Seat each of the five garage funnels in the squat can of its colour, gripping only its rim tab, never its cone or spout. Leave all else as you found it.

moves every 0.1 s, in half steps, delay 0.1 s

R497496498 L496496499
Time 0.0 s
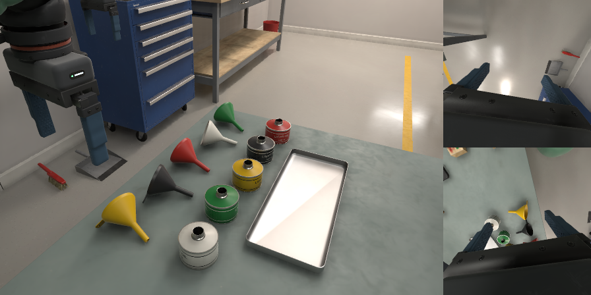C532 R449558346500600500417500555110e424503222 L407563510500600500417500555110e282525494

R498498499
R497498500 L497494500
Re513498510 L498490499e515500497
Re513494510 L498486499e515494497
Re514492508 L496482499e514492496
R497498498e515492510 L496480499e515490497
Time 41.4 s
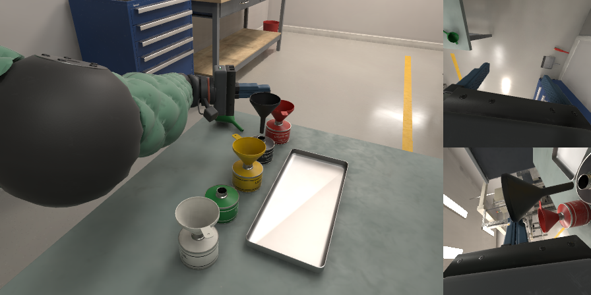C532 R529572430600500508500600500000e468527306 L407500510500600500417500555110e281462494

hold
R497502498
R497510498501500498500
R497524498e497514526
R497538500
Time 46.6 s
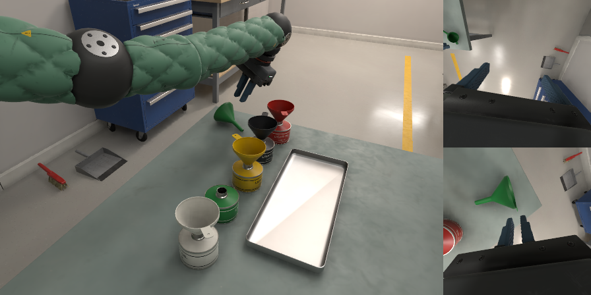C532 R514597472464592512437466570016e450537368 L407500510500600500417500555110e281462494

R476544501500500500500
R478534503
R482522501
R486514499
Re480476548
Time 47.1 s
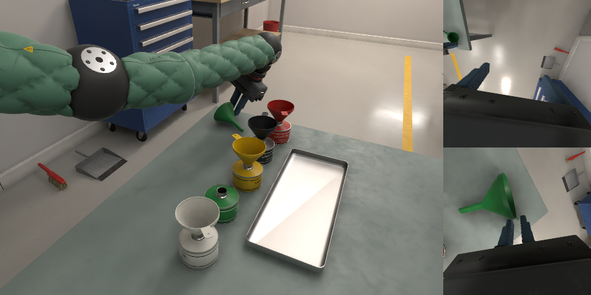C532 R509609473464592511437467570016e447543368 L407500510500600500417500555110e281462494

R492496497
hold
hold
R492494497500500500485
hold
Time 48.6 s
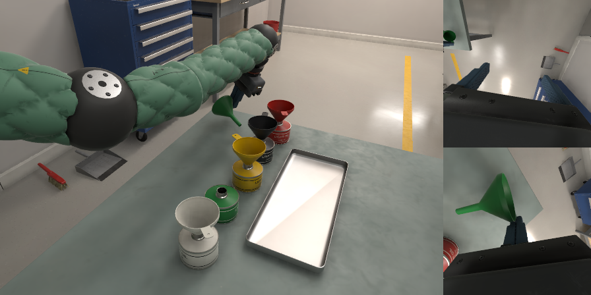C532 R509602470471593524442464573000e454546353 L407500510500600500417500555110e281462494

R498472470527526486500
R499472469528528487500
R499472466528528487500 L496498502
R499470463528528487500
R498468460530528485500
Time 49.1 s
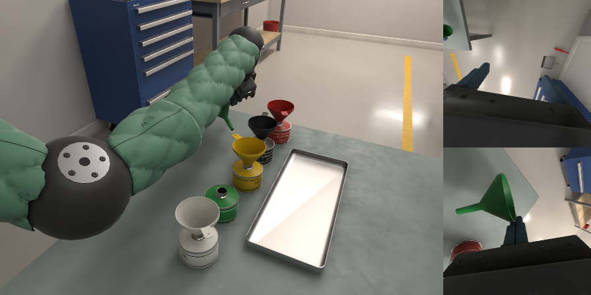C532 R509595461494586551456452576000e458555321 L407500510500600500417500555110e281462494

R500466459531528487500
R500466459531526487500 L496496499
R498466458531524487500
R498466455533524488500e489508424
R498466455533522491500
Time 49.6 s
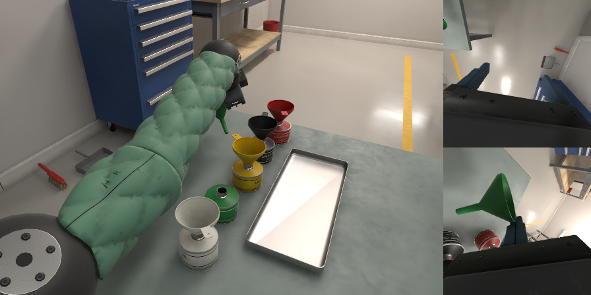C532 R509586450520567571467436569000e457557293 L407500510500600500417500555110e281463494

R498464455533520491500
R496464453535516492500
R495462452536512493500
R493462451535508495500
R491464450535502497500
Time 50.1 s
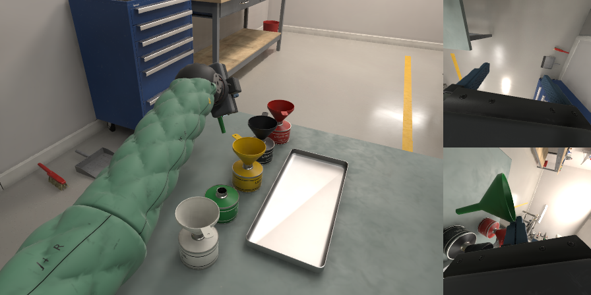C532 R509577437536539585471418550000e452560271 L407500510500600500417500555110e281463494

R493466448536496500500
R493468448534492502500
R491470447533488503500
R488474447529482505500
R490476446523480506500e549346465
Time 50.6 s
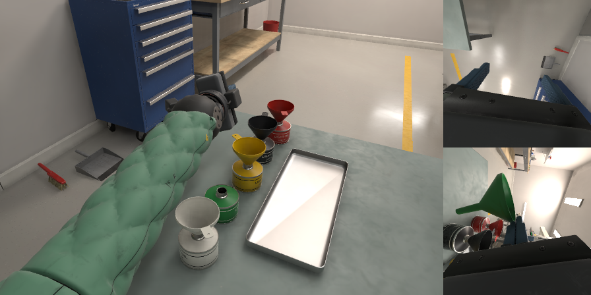C532 R507569424529511595471406520000e447557254 L407500510500600500417500555110e281463494

R494480444518478507500e542354480
R494486444515474510500e531382494
R493486441513472510500
R496492438509468507500
R497500439507466508500
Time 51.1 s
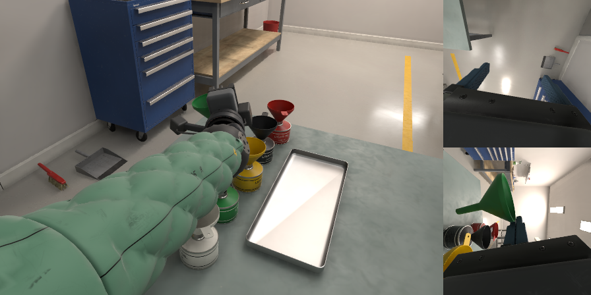C532 R506565408506497600477403498000e455522245 L407500510500600500417500555110e281463494

R502504440503464510500
R503508441500464510500
R506510444497466510500
R506512444494466511500
R507512447491466511500
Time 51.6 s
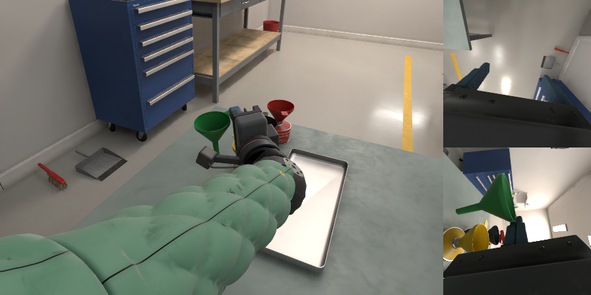C532 R508568392473495596489401492000e455516244 L407500510500600500417500555110e281463494

R507512452490468510500
R506508457490474510500
R505508465491480508500
R501502480493486505500
R498498493
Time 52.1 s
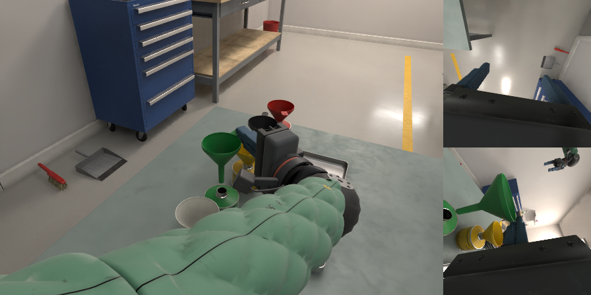C532 R510571380451500587499400500000e456518247 L407500510500600500417500555110e281463494

hold
hold
hold
R498506499
R500518497502500501500
R498534499
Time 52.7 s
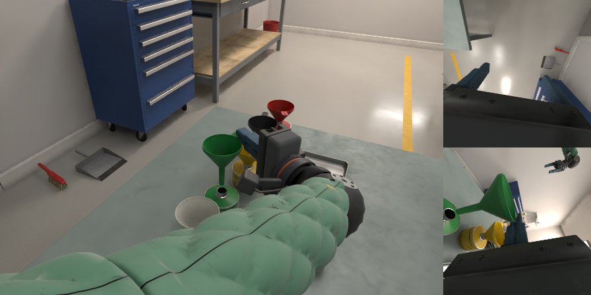C532 R510572379449501586500400500000e456520247 L407500510500600500417500555110e281463494

R497546500
R496548499
R497542498
R496528499
R497514500
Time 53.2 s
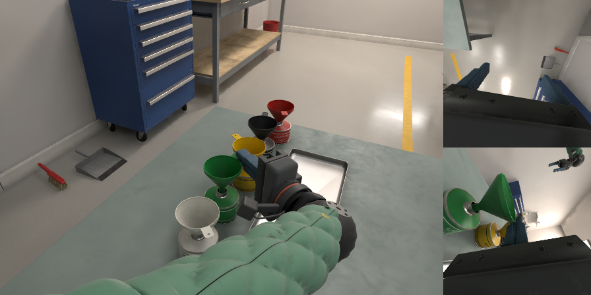C532 R510584379449500586500400500000e457527251 L407500510500600500417500555110e281463494

R497504498
hold
hold
R497496500
hold
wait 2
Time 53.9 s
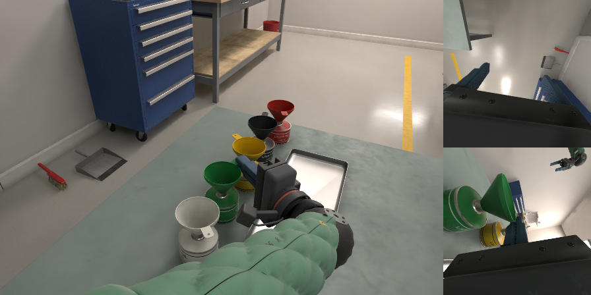C532 R510587379449500586500400500000e457528252 L407500510500600500417500555110e281463494

R496496499501500498515
hold
hold
R498496499
hold
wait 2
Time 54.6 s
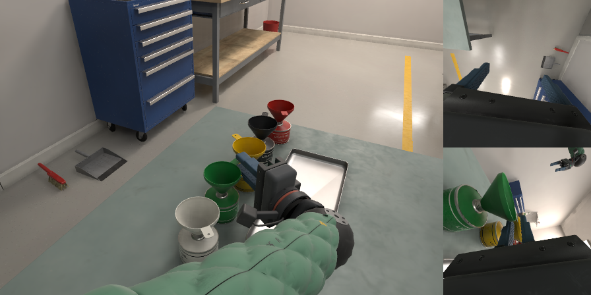C532 R510587379449499586500400499016e457528252 L407500510500600500417500555110e281463494

hold
R506492489
R517484478
R528466468
R533446462
R531430458
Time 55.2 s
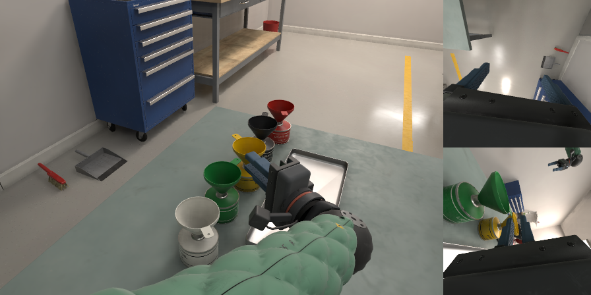C532 R515582374449500586500400499016e457527251 L407500510500600500417500555110e281463494

R528424461
R525430466
R517446472
R508468483
R501486496500500500500
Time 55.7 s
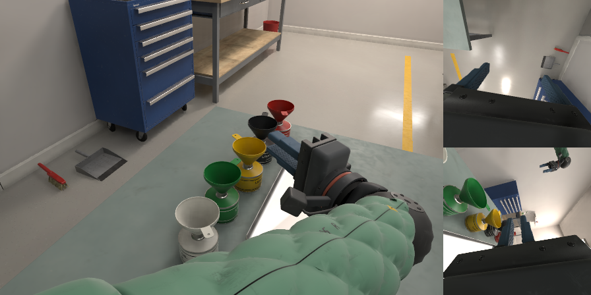C532 R523566365449500586500400500016e456517246 L407500510500600500417500555110e281463494

R497496500
hold
hold
hold
hold
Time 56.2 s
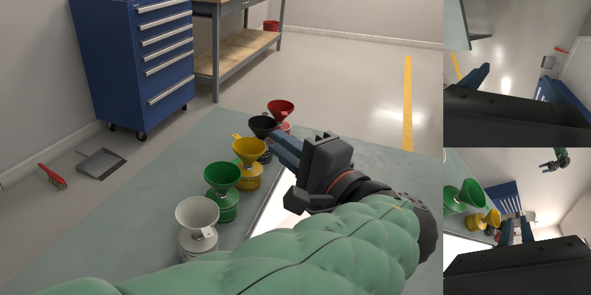C532 R523566365449500586500400500016e456517246 L407500510500600500417500555110e281463494

R497496498
hold
hold
hold
hold
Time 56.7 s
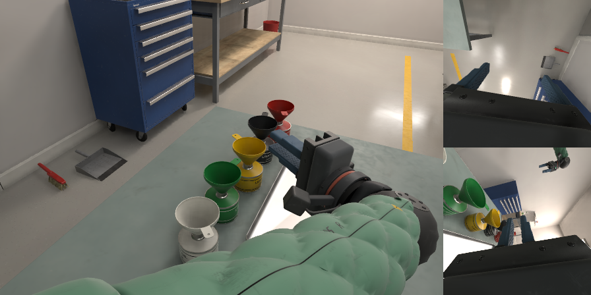C532 R523566365449500586500400500016e456517246 L407500510500600500417500555110e281463494

done
